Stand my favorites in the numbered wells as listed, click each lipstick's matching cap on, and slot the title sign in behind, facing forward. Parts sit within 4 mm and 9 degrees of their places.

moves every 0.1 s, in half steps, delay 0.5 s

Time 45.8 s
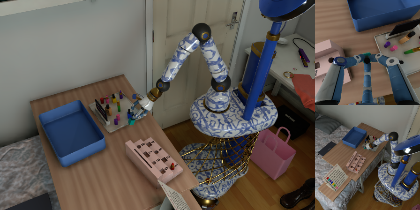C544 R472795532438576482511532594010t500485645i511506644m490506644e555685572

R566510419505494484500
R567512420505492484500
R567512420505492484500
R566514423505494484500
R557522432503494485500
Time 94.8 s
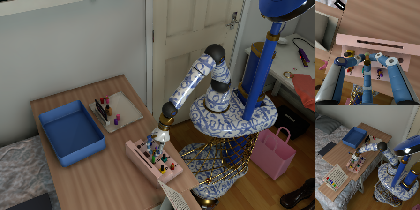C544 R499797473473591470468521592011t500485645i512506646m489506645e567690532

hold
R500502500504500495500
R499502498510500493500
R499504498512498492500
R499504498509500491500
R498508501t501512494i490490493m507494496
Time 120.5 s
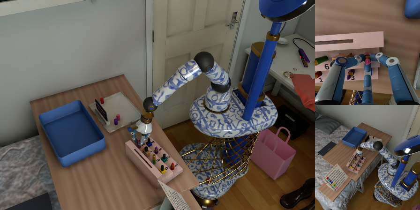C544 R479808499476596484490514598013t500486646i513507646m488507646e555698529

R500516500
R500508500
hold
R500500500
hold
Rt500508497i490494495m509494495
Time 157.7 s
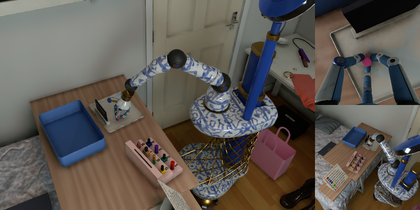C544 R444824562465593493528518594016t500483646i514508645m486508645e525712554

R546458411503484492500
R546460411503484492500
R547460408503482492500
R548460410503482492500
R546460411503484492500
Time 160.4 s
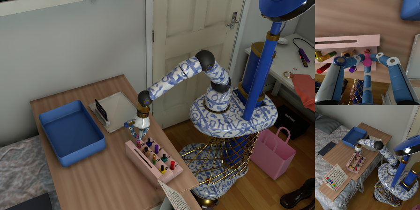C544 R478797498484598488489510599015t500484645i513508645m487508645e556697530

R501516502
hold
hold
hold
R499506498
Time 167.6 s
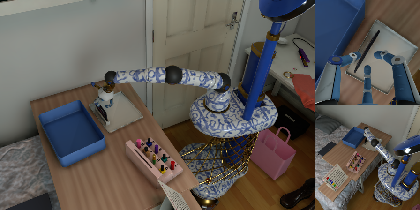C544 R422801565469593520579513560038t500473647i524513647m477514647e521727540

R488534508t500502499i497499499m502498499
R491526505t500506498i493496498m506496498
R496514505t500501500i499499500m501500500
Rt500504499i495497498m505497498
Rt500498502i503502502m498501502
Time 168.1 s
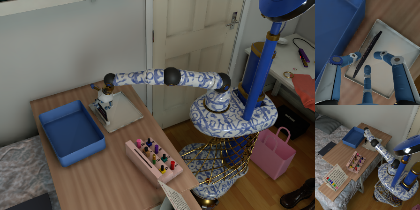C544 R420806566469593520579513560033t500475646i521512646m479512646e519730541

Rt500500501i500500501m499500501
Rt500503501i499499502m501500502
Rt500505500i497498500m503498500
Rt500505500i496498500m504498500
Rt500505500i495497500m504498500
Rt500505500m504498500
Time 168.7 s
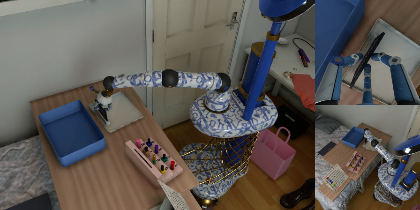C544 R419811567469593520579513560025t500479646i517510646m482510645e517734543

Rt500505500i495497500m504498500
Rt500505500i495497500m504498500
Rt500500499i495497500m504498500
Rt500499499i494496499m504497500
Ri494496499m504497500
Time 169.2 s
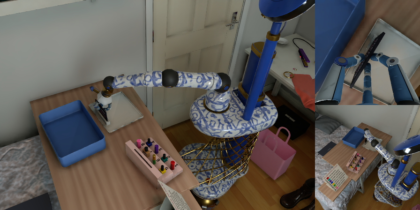C544 R419811567469593520579513560015t500485647i513508647m485508646e517734542

Ri495496499m504497500
Rt500501500m505497500
Rt500502499i496497497m503498498
Rt500507497i491494494m508495495
Rt500512494i485491489m513492490
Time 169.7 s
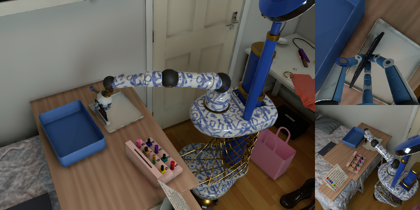C544 R419811567469593520579513560007t500485647i508505648m491506647e517734542

Rt500513494i484490489m515492490
hold
hold
Rt500512494
hold
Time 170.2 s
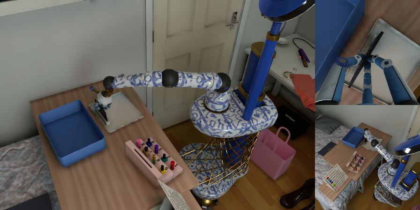C544 R419811567469593520579513560004t500485647i506503647m493504647e517734542

Ri484490489
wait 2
R500486500
R501468497
R503442494500496500500
R508424489500490500500
R522422468500472500500
R536434448500452500500
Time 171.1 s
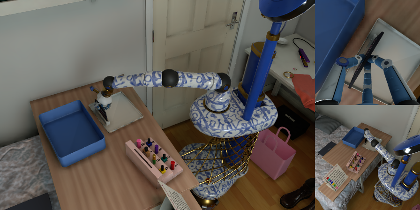C544 R419811567469593520579513560002t500486646i505504647m494504646e517734542

R545456434500438500500
R547478430499430498500
R546488429499428498500
R546488429499428498500
R546488429499426498500
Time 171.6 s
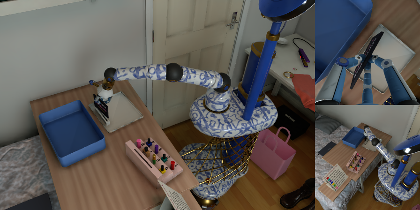C544 R422794562466593515569513572001t500487646i505503647m494504646e521724542

R546488431499426498500
R545488430500426500500
R545490427500428500500
R548490423499428498500
R547488421499426498500
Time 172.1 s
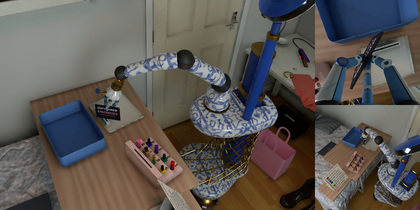C544 R435788542464593492511513599001t500487646i505503647m494504646e534706544

R549488421500426500500
R547488421500426500500
R547488421498428501500
R545490425498428501500
R545490425498428501500e484522479
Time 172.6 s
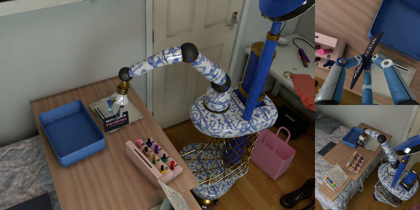C544 R448785521477593471446512583001t500487646i505503647m494504646e538699549

R545488425498426501500
R545488425498428501500
R543488426498428501500
R545490422499428503500
R545492422499430503500
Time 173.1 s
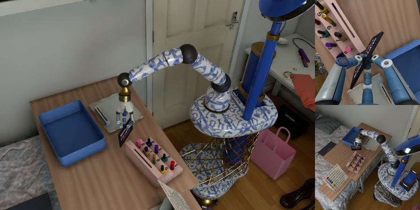C544 R462782500499593463405511530001t500487646i505503647m494504646e537701549

R544500428499436503500
R536514439500448500500
R522522464500468500500
R509526486
R502516499
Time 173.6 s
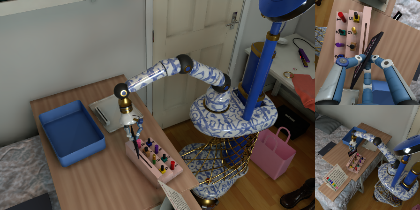C544 R475779479521593469407509463001t500487646i505503647m494504646e532709540

R500506500
hold
hold
hold
hold
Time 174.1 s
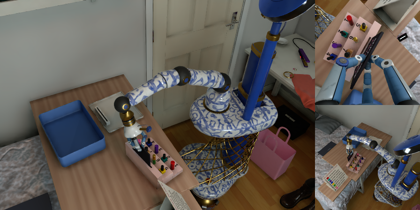C544 R481783469529593477424508435001t500487646i505503647m494504646e529720530

hold
R505500504
R508502507
R511502508499500503500
R511504508
R507506505
R501510502
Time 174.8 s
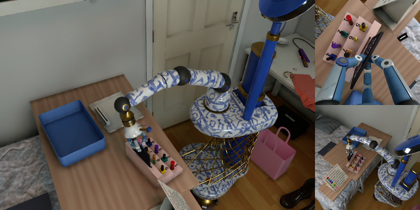C544 R481784469529593477424508436001t500487646i505503647m494504646e529720530

R499514498
R500516500
hold
hold
hold
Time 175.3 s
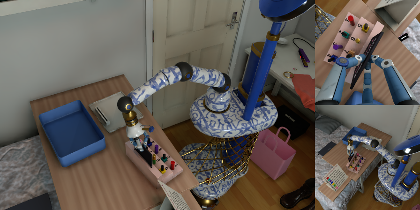C544 R484785471528593477424507436001t500487646i505503647m494504646e532715532

R500508500
R500516500
R500518500
R500516500
R501510502
hold
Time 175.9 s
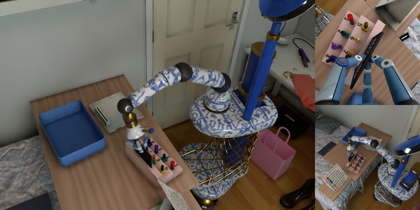C544 R483788471528593477424507436001t500487646i505503647m494504646e531716532

hold
hold
Rt500506497i492495495m507496495
R500500500t500499500i499500500m501500500
Ri501500500m499500500
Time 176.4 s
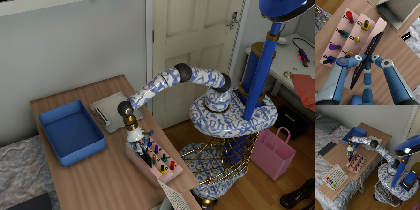C544 R484792471528593477424507436001t500487646i505503647m494504646e531717532

Rt500499500i501501500m499501500
Rt500498499i502501499m498501499
Ri502501499m498501499
Rt500493500i509505500m492504500
Rt500494501i509505500
Rt500497501
Rt500502500
Rt500503500i502500500
hold
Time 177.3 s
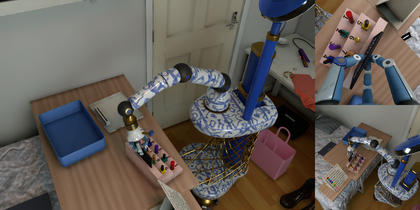C544 R484792471528593477424507436007t500484646i507505647m492505646e531717532

hold
hold
hold
hold
hold
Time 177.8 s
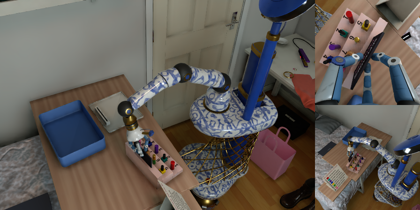C544 R484792471528593477424507436022t500480646i516510646m484509646e531717532

hold
R500490500t500496500i503502500m496502500
R500476500
R501456502i503502500
R505440504t500498500i502501500m498502500
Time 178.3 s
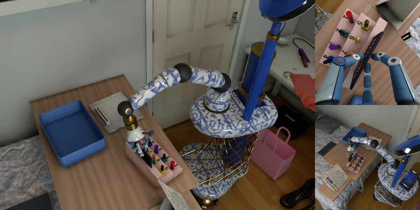C544 R484792471528593477424507436021t500481647i516509646m484509646e531717532

R515426512t500493500i506504500m494504500
R525422523t500490500i509505500m491505500
R531430529
R531444529i505503500
R524462521
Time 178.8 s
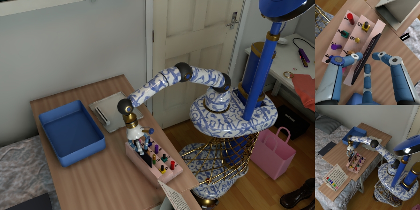C544 R484787471528593477424507436028t500477647i519511646m481511646e531715532

R516478514500500500500
R507490505
R501496502
hold
hold
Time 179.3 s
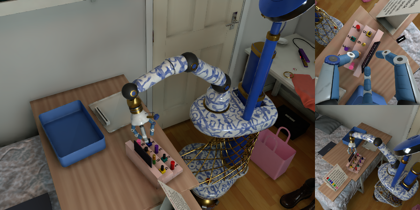C544 R490769476527593477424506436048t500467647i528516647m472516646e539704538

hold
hold
hold
hold
hold
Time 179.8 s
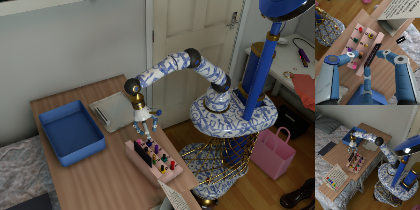C544 R492766478527593476424506436049t500467647i528516647m471516646e541701540

hold
hold
hold
hold
hold
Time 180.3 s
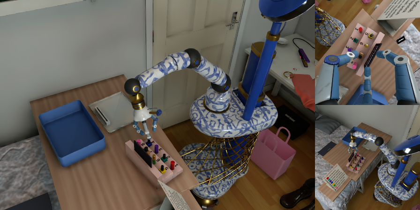C544 R492766478527593477424506436049t500467647i528516647m471516646e541701540

hold
hold
hold
hold
hold
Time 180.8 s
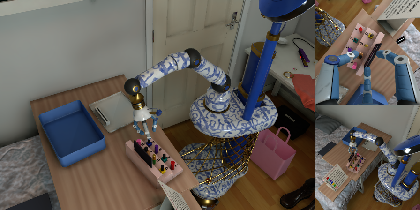C544 R492766478527593477424506436049t500467647i528516647m471516646e541701540

done
